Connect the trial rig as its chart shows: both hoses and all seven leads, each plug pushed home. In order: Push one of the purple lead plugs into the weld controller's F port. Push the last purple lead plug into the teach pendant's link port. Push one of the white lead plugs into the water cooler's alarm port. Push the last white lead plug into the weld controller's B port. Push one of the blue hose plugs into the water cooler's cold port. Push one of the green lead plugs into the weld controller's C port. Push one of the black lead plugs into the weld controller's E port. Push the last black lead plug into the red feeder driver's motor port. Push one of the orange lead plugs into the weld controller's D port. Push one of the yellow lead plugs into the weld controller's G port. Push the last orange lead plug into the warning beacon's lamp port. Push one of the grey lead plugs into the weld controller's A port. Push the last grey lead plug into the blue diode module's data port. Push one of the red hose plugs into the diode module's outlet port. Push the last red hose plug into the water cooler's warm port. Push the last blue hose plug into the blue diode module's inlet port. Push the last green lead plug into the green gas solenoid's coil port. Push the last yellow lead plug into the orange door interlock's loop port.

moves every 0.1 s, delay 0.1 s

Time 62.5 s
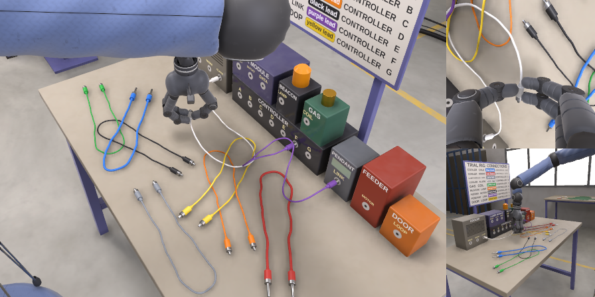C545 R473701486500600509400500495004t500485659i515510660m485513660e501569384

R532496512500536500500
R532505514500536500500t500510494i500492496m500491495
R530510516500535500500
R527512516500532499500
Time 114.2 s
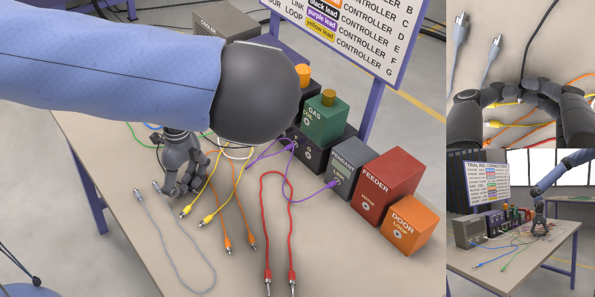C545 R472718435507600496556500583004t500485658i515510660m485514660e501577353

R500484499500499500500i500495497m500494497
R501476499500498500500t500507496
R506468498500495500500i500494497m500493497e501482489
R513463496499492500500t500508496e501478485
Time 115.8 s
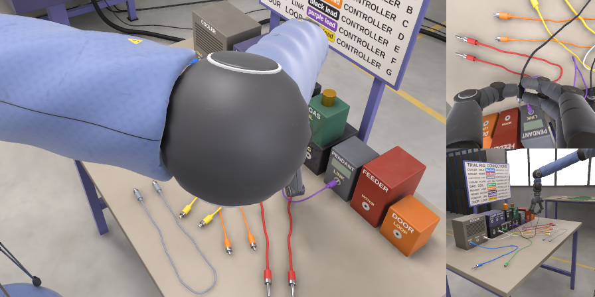C545 R537688411507600502473500596004t500486659i515510660m485514661e495557316

R549514481500482499500
R545524484500484498500
R539529489500486498500
R531529495500489498500
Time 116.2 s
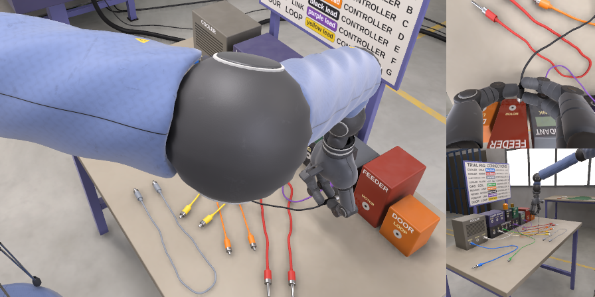C545 R558698404506600504449499586004t500486659i515510660m485514661e497560321

R523525500500492498500e506510524
R516519503500495499500
R511512505500497499500
R506506504
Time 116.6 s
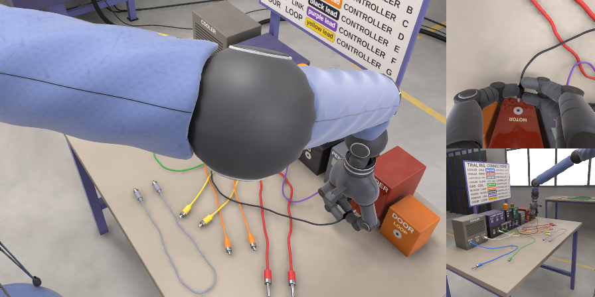C545 R567708405506600505442500581004t500486659i515510660m485514661e499563330

R502502502
hold
R499498501
hold
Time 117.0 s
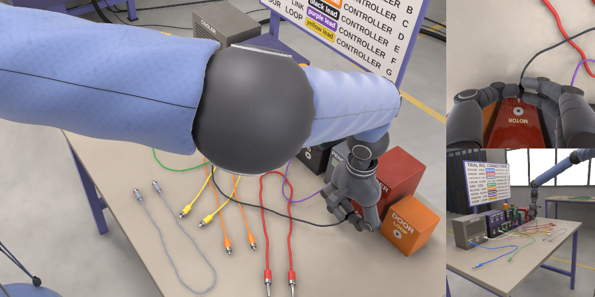C545 R568709405507600505442500581004t500486659i515510660m485514661e499564331

R498498501500500499500
hold
hold
hold
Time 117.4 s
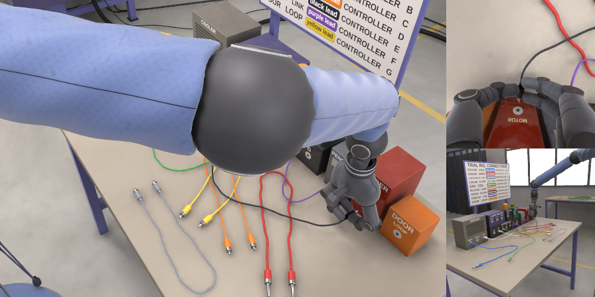C545 R568709406508600505442500581004t500486659i515510660m485514661e499564331

hold
hold
R500498500
R502498501500501500500
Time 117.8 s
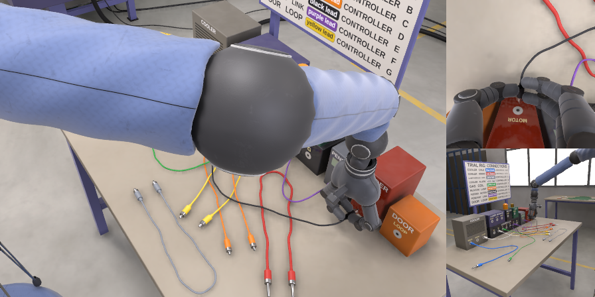C545 R568709406508600505442500581004t500486659i515510660m485514661e499564331

R503498503
R503498503500501500500
R503498502
R503498501500501500500
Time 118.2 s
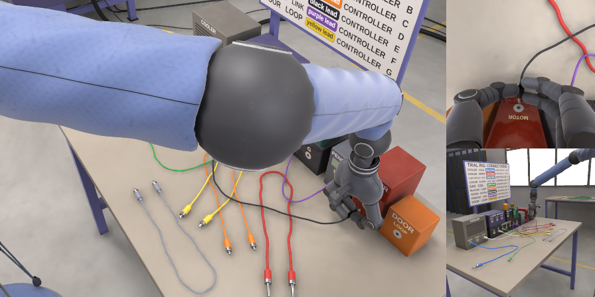C545 R570709407507600505443500582004t500486659i515510660m485514661e500565333

R503498502
R503498502
R502498502
R502498503
